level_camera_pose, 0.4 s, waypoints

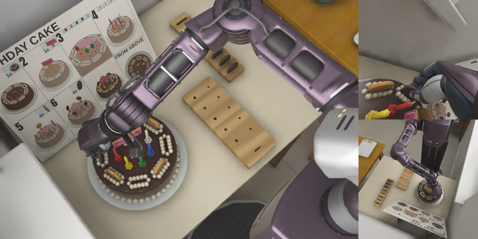R -192 849 288, -3 100 0, -98 -3 -18, 2, tips 13 31 105, 21 46 106, 5 46 106, -8 35 48, -18 35 44. Base. Camera 991, -1 92 40, 100 1 0
R452712322497600500402497482002t500500500i500500500m500500500r500500500l500500500 B500500500

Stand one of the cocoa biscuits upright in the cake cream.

R452714322497600500402497482000t502511496i499495499m499495498
